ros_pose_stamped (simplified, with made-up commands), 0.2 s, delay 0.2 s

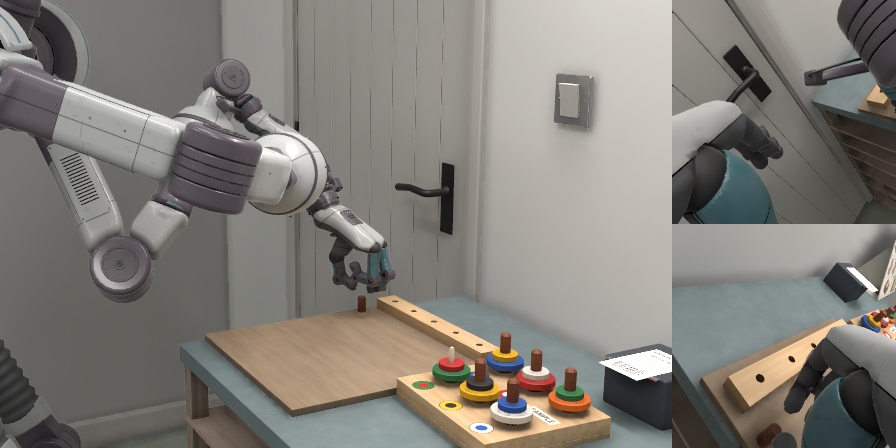R 713 -15 52, 0 -1 -100, 80 -61 1, 11, tips 24 36 134, 26 80 135, 9 55 93. L 561 217 207, 0 0 -100, -100 0 0, 119, tips 21 13 152, 30 -130 154, 6 -130 154. Base. Camera 634 -1710 571, 2 97 -22, 100 -2 0
right_pose: {position: {x: 0.7129, y: -0.0149, z: 0.0521}, orientation: {x: 0.896, y: 0.444, z: -0.002, w: 0.004}}
right_gripper: {position: 0.0106}
right_thumb: {thumb_x: 0.0240, thumb_y: 0.0363, thumb_z: 0.1336}
right_index: {index_x: 0.0259, index_y: 0.0799, index_z: 0.1352}
right_middle: {middle_x: 0.0087, middle_y: 0.0546, middle_z: 0.0933}
left_pose: {position: {x: 0.5611, y: 0.2172, z: 0.2069}, orientation: {x: -0.708, y: 0.707, z: -0.001, w: 0.002}}
left_gripper: {position: 0.1190}
left_thumb: {thumb_x: 0.0214, thumb_y: 0.0135, thumb_z: 0.1519}
left_index: {index_x: 0.0299, index_y: -0.1296, index_z: 0.1536}
left_middle: {middle_x: 0.0057, middle_y: -0.1301, middle_z: 0.1545}
base: {forward: 0.0000, left: 0.0000, turn_left: 0.000}

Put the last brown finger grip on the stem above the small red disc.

right_pose: {position: {x: 0.7131, y: -0.0143, z: 0.0471}, orientation: {x: 0.896, y: 0.445, z: -0.003, w: 0.003}}
right_gripper: {position: 0.0109}
right_thumb: {thumb_x: 0.0239, thumb_y: 0.0364, thumb_z: 0.1336}
right_index: {index_x: 0.0259, index_y: 0.0797, index_z: 0.1351}
right_middle: {middle_x: 0.0088, middle_y: 0.0546, middle_z: 0.0934}
left_pose: {position: {x: 0.5610, y: 0.2170, z: 0.2065}, orientation: {x: -0.708, y: 0.707, z: -0.001, w: 0.002}}
base: {forward: 0.0001, left: -0.0001, turn_left: 0.000}
